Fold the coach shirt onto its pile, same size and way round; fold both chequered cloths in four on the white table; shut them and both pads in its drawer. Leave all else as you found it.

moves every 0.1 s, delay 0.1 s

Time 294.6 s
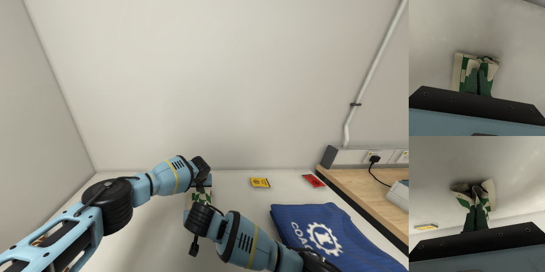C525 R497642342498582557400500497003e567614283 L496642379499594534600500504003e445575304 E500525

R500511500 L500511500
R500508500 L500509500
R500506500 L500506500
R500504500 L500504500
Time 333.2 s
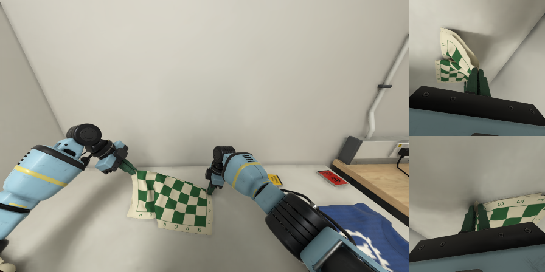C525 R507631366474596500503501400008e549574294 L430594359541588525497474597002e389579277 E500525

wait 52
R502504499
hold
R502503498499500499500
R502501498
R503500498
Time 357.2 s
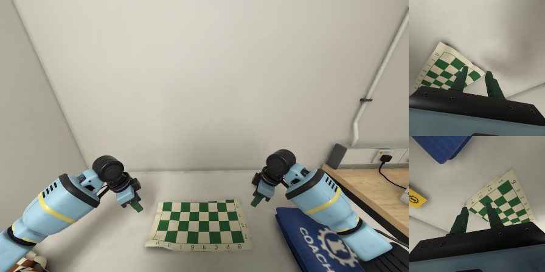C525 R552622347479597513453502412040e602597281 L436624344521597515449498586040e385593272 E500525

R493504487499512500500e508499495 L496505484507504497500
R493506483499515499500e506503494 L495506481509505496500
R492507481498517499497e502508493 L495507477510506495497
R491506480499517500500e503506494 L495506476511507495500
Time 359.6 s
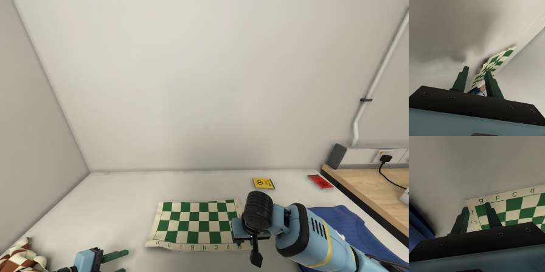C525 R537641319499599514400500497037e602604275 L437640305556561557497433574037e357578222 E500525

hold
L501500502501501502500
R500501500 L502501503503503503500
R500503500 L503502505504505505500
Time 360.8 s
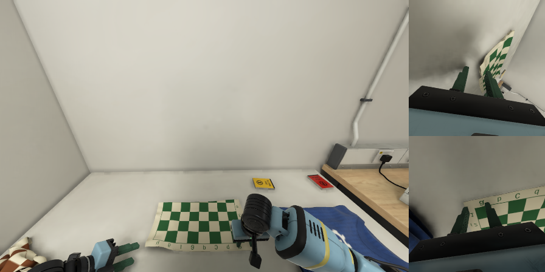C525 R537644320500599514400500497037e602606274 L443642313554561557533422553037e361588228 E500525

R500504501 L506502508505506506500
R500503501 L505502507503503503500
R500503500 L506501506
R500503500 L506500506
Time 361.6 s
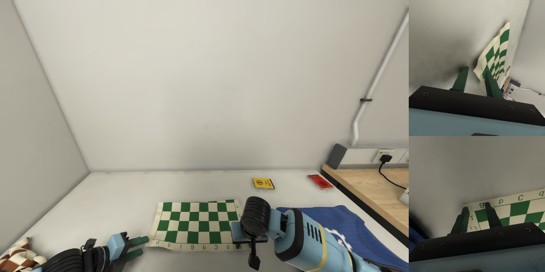C525 R537647320500599514400500497037e602607273 L448643319554562557542421545037e365594233 E500525

R500503500 L506500506
R500502500 L505500505
R500502500 L504501504
L503501503
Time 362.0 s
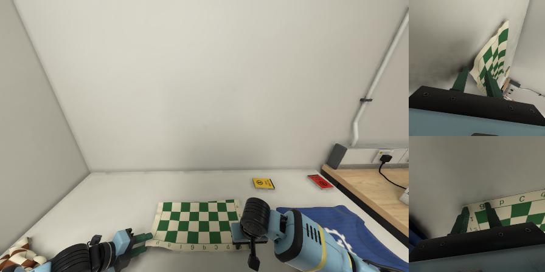C525 R537648320500599514400500497037e602607273 L450643321554562557542421545037e367596235 E500525

R500501500 L502500502
R500501500
L500500501
hold
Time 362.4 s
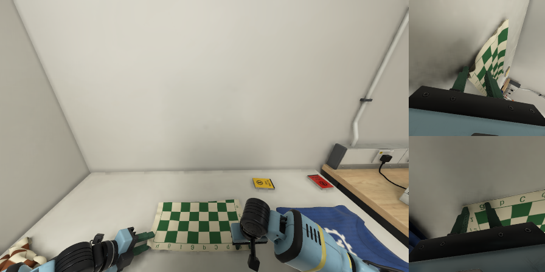C525 R537649320500599514400500497037e602607273 L451643322554562557542421545037e367597236 E500525

hold
L501500500500500500490
L501501501500500500481
L501502502
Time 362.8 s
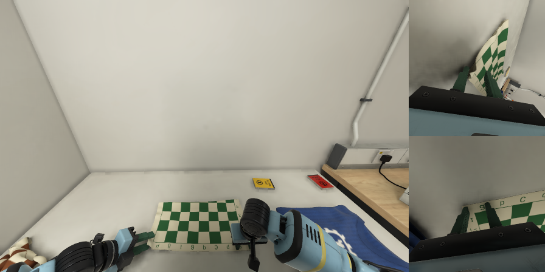C525 R537649320500599514400500497037e602607273 L451643322554562557542421545021e368598236 E500525

L502502502500500500492
L502502502
L502502502
hold
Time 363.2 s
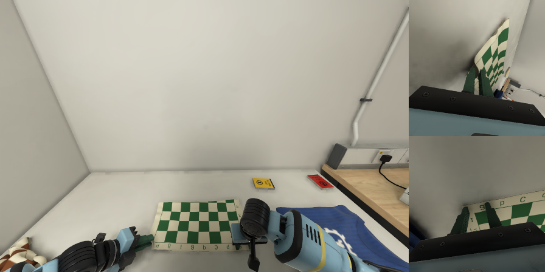C525 R537649320500599514400500497037e602607273 L452644323554562557542421545010e369599237 E500525

L500501500500500500497
L500501500500500500495
hold
hold
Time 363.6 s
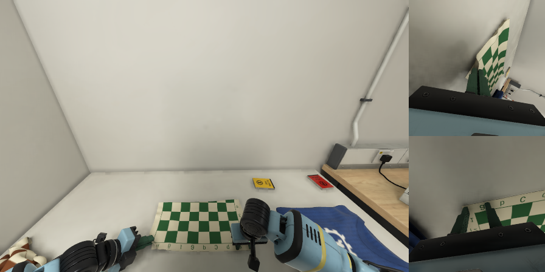C525 R537649320500599514400500497037e602607273 L452645324554562557542421545002e369599237 E500525

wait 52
R500502500
R500503500
R500504500
R500504501
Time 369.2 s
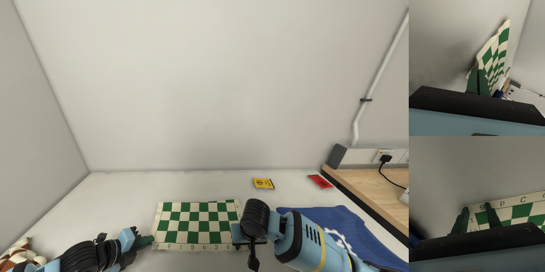C525 R537649320499599514400500497037e602607273 L452645324554562557542421545002e369599237 E500525

hold
R500504500500500500493
R500503500
hold
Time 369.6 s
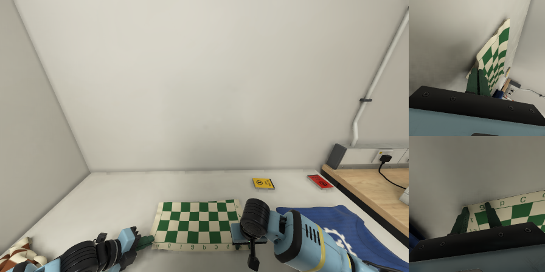C525 R537650321499599514400500497031e602607273 L452645324554562557542421545002e369599237 E500525

hold
R501503500500500499494
hold
hold
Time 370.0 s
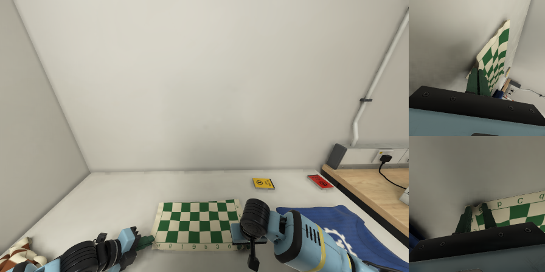C525 R537649321500599514400500497024e601607273 L452645324554562557542421545002e369599237 E500525

hold
R501504500499500500494
hold
hold
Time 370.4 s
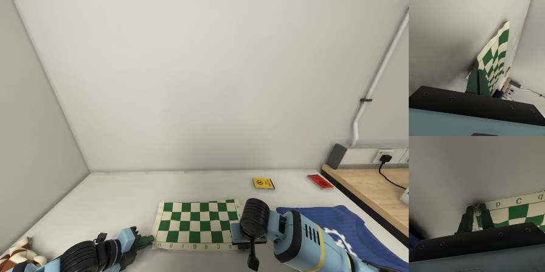C525 R537650321499599514400500497018e601607273 L452645324554562557542421545002e369599237 E500525

R501503500
R501503500500500500494
hold
hold
hold
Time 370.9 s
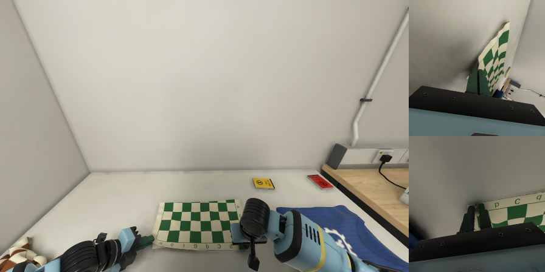C525 R537650321499599514400500497012e602607273 L452645324554562557542421545002e369599237 E500525

hold
R501504500
hold
hold
hold
hold
R501503500
hold
hold
hold
hold
R501504500
hold
hold
hold
hold
hold
R501503500
hold
hold
hold
hold
R501504500
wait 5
R501503500
hold
hold
hold
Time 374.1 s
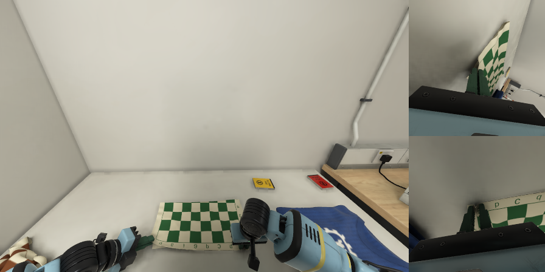C525 R537649321499599514400500497012e602607273 L452645324554562557542421545002e369599237 E500525

R501504500
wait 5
R501503500
hold
hold
hold
R501504500
hold
hold
hold
R501503500500500499496
hold
R500504500500500500497
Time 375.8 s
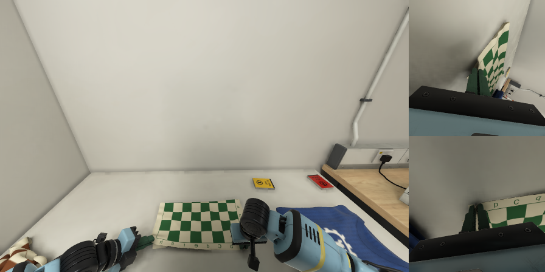C525 R537649321500599514400500497007e601607273 L452645324554562557542421545002e369599237 E500525

hold
hold
R501503499
hold
R501504500
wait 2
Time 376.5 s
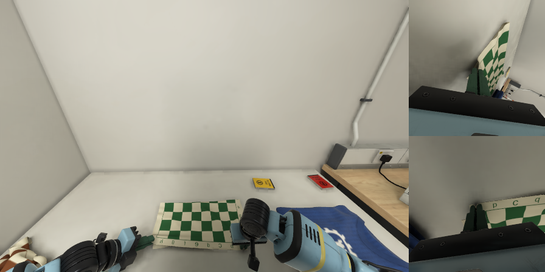C525 R537649321499599514400500496003e601607273 L452645324554562557542421545002e369599237 E500525

hold
hold
R501503499
hold
hold
R501504499
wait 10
R501503499
hold
R501504500
hold
hold
hold
R501503499
hold
hold
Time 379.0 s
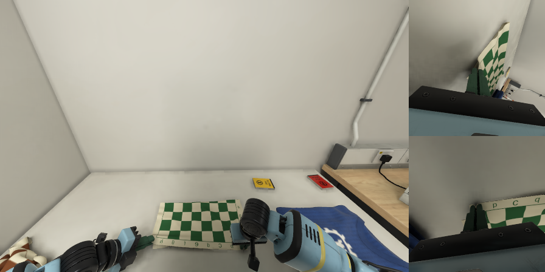C525 R537649321499599514400500496003e601607273 L452645324554562557542421545002e369599237 E500525

R501504500
hold
hold
hold
hold
R501503499
hold
hold
R501504500
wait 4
R501503499
hold
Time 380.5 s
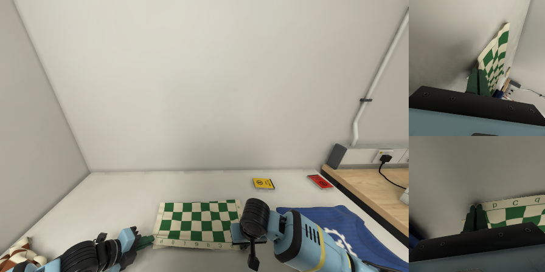C525 R537649321499599514400500496003e601607273 L452645324554562557542421545002e369599237 E500525

hold
R501504500
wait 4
R501503499
hold
hold
R501500501 L500498501
R500496502 L500495502
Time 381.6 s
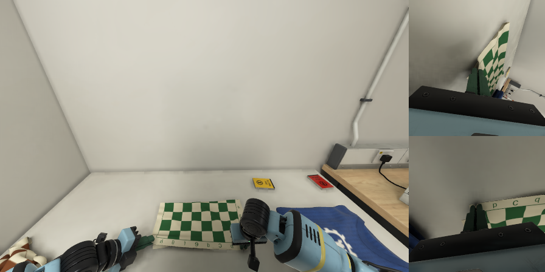C525 R537649320499599514400500496003e601607273 L452645324554562557542421545002e369599237 E500525

R500490504500501499500 L501492503
R499485505 L501489503500499500500
R499480506 L501486504
R498478508 L501485505
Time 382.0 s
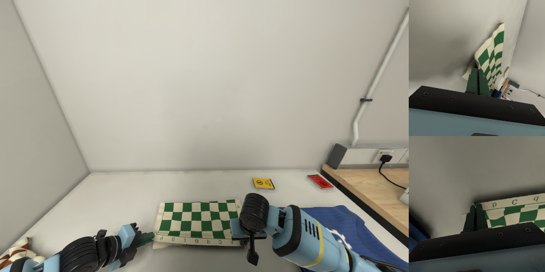C525 R537643323500599514400500497003e600605275 L453640325554562558542421545002e369598238 E500525

R499479511 L501484509500499500500e502500506
R499482514501500501500 L501485512499499500500e504502509
R500482517502500502500 L501484514499498500500
R500483518501500502500 L500484516499498501500
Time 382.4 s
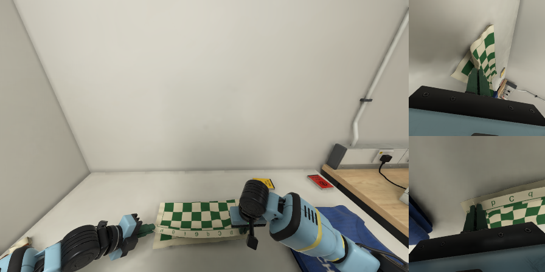C525 R536636327499599515400499497003e599602279 L453634329553562558542422546002e369598241 E500525

R500483519501500502500 L500484516499498501500
R499484519502500502500 L500485516499498501500
R499484518502500503500 L499485516500497500500
R500483518502500503500 L500484516500497500500
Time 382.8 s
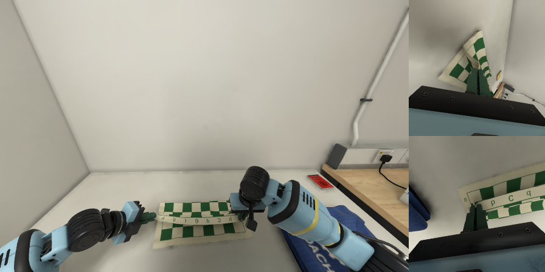C525 R536628335496598517400496497003e597599282 L453627336550563559541423548002e371598247 E500525

R501483518502500502500 L500485516
R500483519502501502500 L500484516499498501500
R499484519502501502500 L499485516499497501500
R499484519502500502500 L499485517
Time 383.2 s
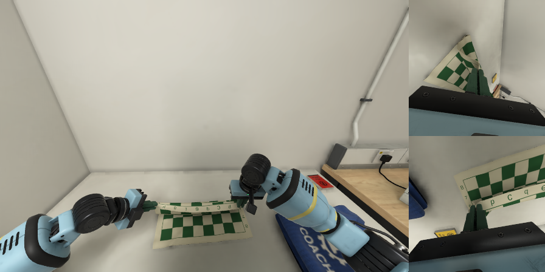C525 R536621344492598520400493498003e595595286 L453620343548564560540423550002e374597253 E500525

R500485520503500502500 L500485518500498500500
R500485521503500503500 L499485520499497501500
R499485521503500503500 L499485520499497501500
R499486521503501503500 L499486520499497501500
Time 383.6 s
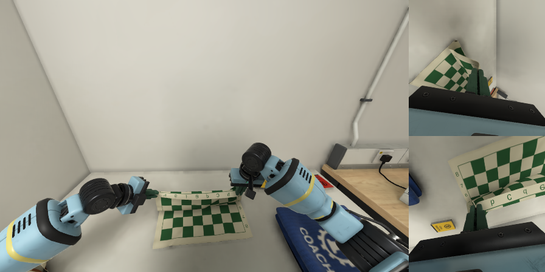C525 R536614352489597523401489497003e593590289 L452613351545565561539424553002e377596260 E500525

R499486521504501503500 L499486520499497501500
R499486520504500503500 L499486519499497500500
R499486519503500502500 L500487517500497500500
R500489516502500502500 L499490514
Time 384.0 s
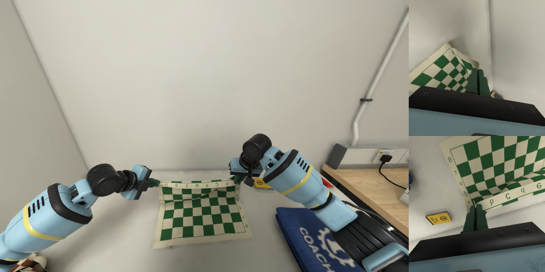C525 R536608362485595528401485497003e589586293 L452607360542567562537425555002e382594268 E500525

R500492512502500502500 L499492511500499501500
R500495508 L499494508
R499497504 L500497504500499500500
R500499501501501500500
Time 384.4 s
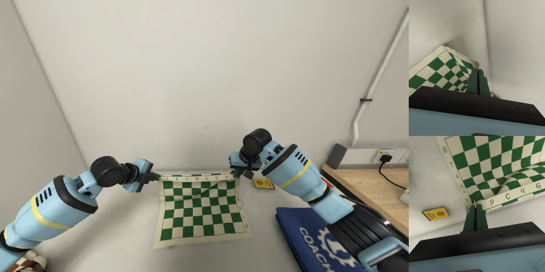C525 R536605366483594530401483497003e588584294 L452604363541567562537426556002e384593271 E500525

R500500500
hold
hold
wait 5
R499501503500499500500 L500502500
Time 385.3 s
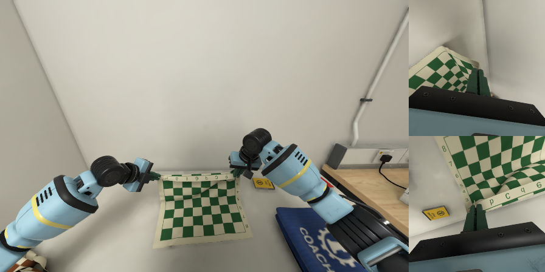C525 R536605366483594531401483498003e588584294 L452604363540567563536426556002e384593271 E500525

R499503507500497500500 L500504500499500500500
R498505511500496499500 L499507500
R498507512501496499500 L499508498
R498509504501496499500e499498501 L499510492500501500500
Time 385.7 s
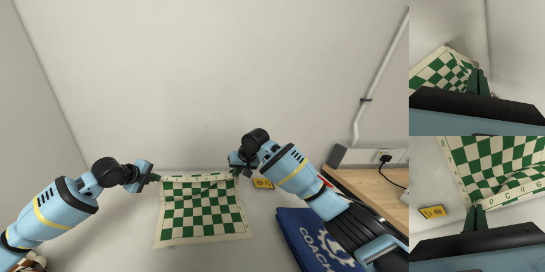C525 R535607370483594530402484493003e586583295 L452607363540567562536426557002e384594270 E500525

R499510494500497498500 L500510486500502500500
R501511485499499498500 L501510481
R502513479498500498500 L502511478500501500500
R502513478498500498500 L502510477500502500500
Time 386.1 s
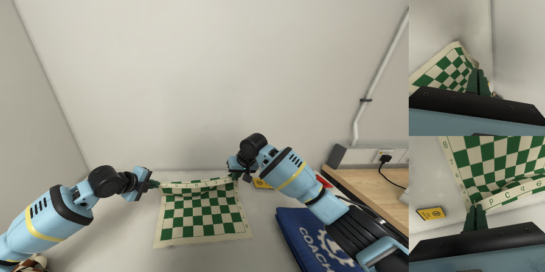C525 R535612366485594529401487490003e588584294 L452611357541567561537426556002e382595267 E500525

R501512478498499498500 L501510478500502500500
R501514479499500498500 L501512479500502500500
R502515480499500497500 L502515480500502500500
R502516481 L502516481500502499500
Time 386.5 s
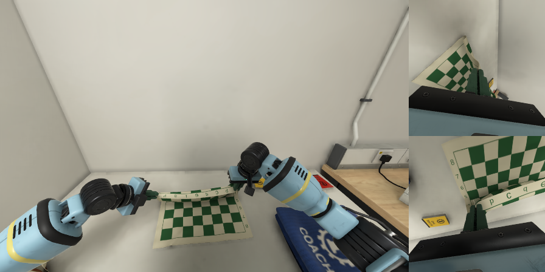C525 R535617357487595527401490490003e592589290 L452616348543567561539426554002e377596260 E500525

R501516482499500498500 L502516481501502499500
R501517481498500498500 L501516482
R501516481498500498500 L501516482501502499500
R502516482499500498500 L502516481
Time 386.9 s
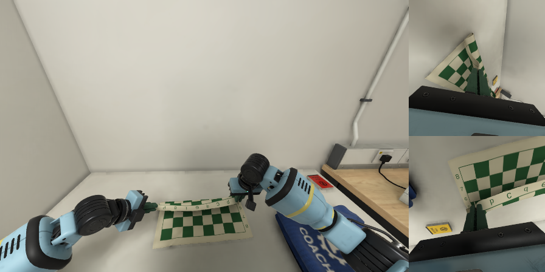C525 R536624349491596525401493490003e595594287 L453623340545566560539425553002e374598253 E500525

R502516482499500498500 L501516481500501500500
R501517482499499498500 L502516482500502500500
R501518482498499498500 L501517482501502500500
R501518484498500498500 L502518483
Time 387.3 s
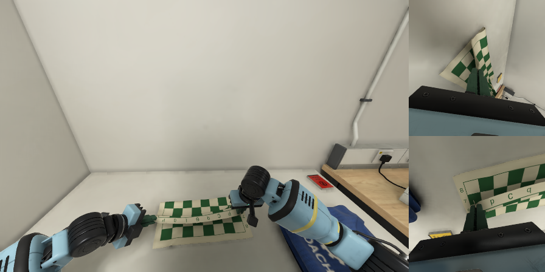C525 R537631341493597524401496490003e597598283 L454630332547565560540424551002e372599247 E500525

R502520485499500498500 L502519485500501499500
R502520486499500498500 L502519486
R502520486499500498500 L501518486
R501518487499500498500e504505494 L501516487
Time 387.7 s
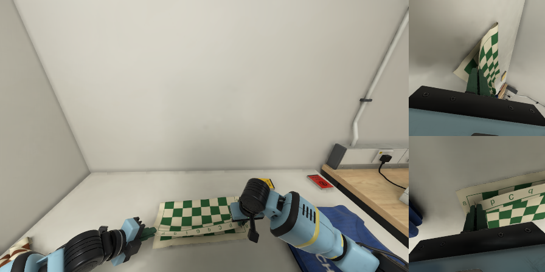C525 R537640334496597522401499490003e599602279 L454638325548564559540423550002e371600241 E500525

R501515490499500498500 L501514489500501501500
R500511493 L501511492
R500508495499500499500 L500507495
R500505497 L500504497
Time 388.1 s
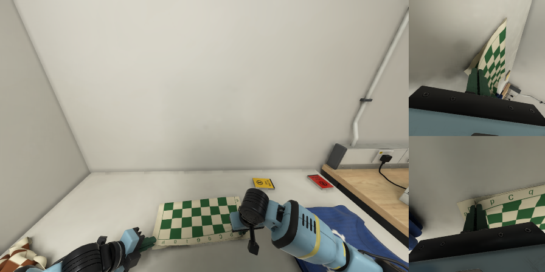C525 R538645330499598521401501490003e600604276 L455643321548565559541424550002e371602237 E500525

hold
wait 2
R501499500
R501498500
R501496500
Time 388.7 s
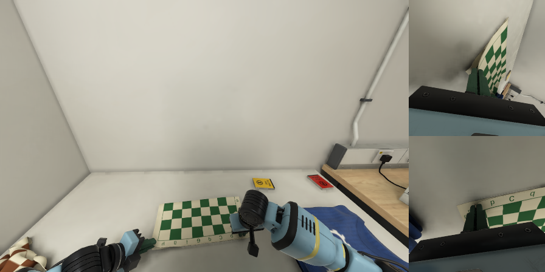C525 R538646330499598521401501490003e600605276 L455644321548565559541424550002e371602236 E500525

R501496500
R501496500
R500497500
hold
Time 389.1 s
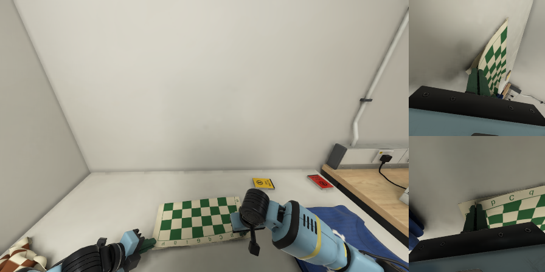C525 R538644330499598521401501490003e601604276 L455644321548565559541424550002e371602236 E500525

hold
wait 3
R500500499
hold
hold
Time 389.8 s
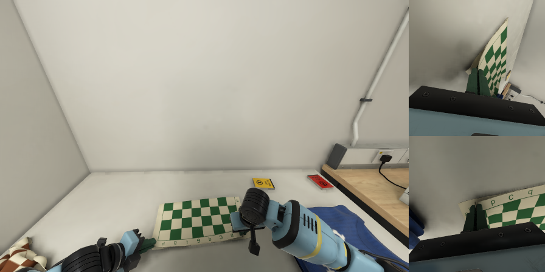C525 R538644329499598521401501490003e601604276 L455644321548565559541424550002e371602236 E500525

hold
R500501500500500500508 L500500500500500500504
hold
R500500500
hold
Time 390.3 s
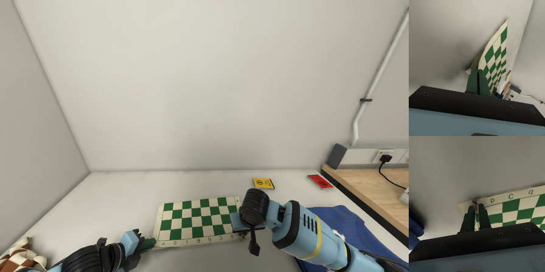C525 R538644329499598521401501490011e601604276 L455644321548565559541424550002e371602236 E500525

R500500500500500500521 L500500500500500500507
R500500500
hold
hold
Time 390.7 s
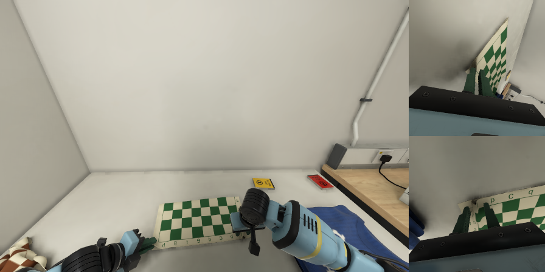C525 R538644329499598521401501490032e601604276 L455644321548565559541424550009e371602236 E500525

R500500500500500500528 L500500500500500500508
hold
hold
hold
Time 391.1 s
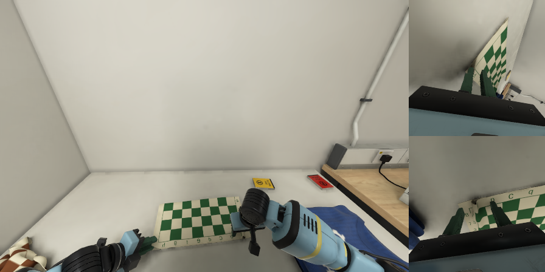C525 R538644329499598521401501490060e601604276 L455644321548565559541424550017e371602236 E500525

L498498497
L494496493
L491495490500500500503
L491495489
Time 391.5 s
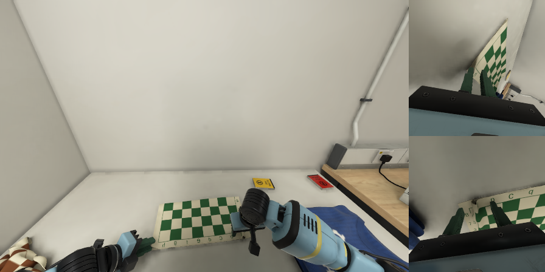C525 R538644329499598521401501490060e601604276 L452642318548565559541424550020e368599234 E500525

R501496499501500500500 L491492490498501501506
R505488496 L489487492496502503500
R509480494502500500500 L486483493493502506508
R511475492503500500500 L485481493490503508500
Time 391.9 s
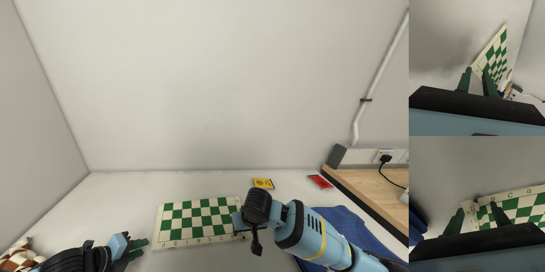C525 R539641328499598522401501490060e602604276 L448638315547569556544427552032e365593233 E500525

R511473491503500500500 L485479496489504510508
R511473489503500500500 L486479501490504510500
R510474485504500500506e517486498 L488480511491502511507
R508474479504500500500e521477500 L491480524492501513500
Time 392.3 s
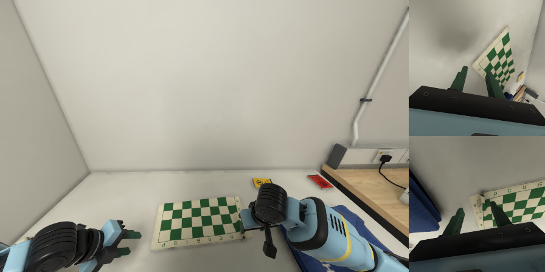C525 R544629324499596527401501490061e607600274 L442629314539582542556443560048e362585239 E500525

R507478477504500500503e519478499 L494481530493501513504
R506481480504500500500e515482498 L495483529495501511500
R504485484503500500500e511486499 L496487523496501509500
R503488488e508487500 L497490517497501507500
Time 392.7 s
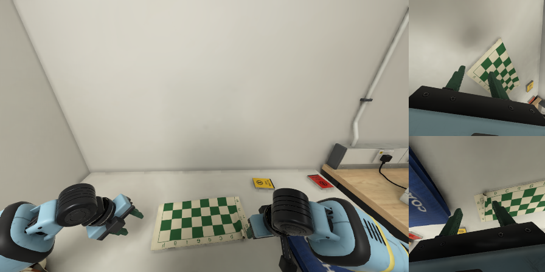C525 R546620315499594533401502490069e616592273 L439622325524591534566459563053e369587254 E500525

R502493492501500500500e505491500 L498494511498500505500
hold
L500500501500500500503
hold
